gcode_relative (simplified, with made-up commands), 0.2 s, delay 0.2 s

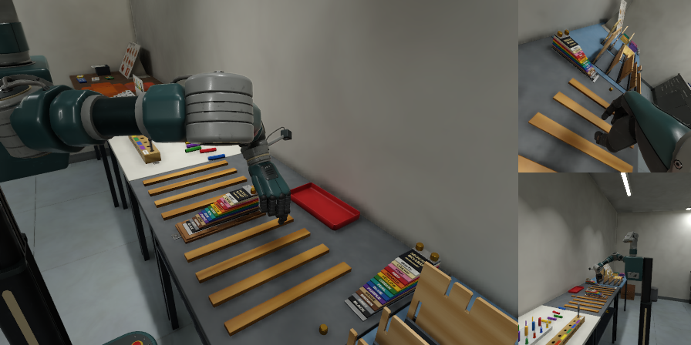R 500 -282 128, 0 -1 -100, -2 -100 1, 14, tips 15 27 125, 15 67 126, 7 43 75, -10 40 66, -21 39 60. Base. Camera 119 -808 598, 47 74 -47, 85 -53 0

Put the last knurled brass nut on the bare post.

G91 G1 X-11.1 Y-44.1 Z0.5
